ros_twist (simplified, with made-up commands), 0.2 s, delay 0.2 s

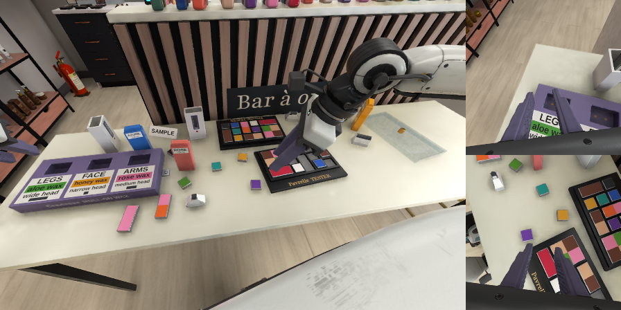R 378 -240 86, 23 27 -93, 76 -65 0, 41. L 591 352 117, 60 12 -79, 20 -98 0, 35. Base. Camera 144 -28 430, 62 -24 -74, -35 -94 0

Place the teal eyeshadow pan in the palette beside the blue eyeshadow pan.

right_twist: {linear: {x: 0.005, y: 0.117, z: 0.000}, angular: {x: 0.02, y: -0.01, z: 0.70}}
right_gripper: {position: 0.041}
left_twist: {linear: {x: 0.000, y: 0.000, z: 0.000}, angular: {x: 0.00, y: 0.00, z: 0.00}}
left_gripper: {position: 0.035}
cmd_vel: {linear: {x: 0.000, y: 0.000}, angular: {z: 0.00}}
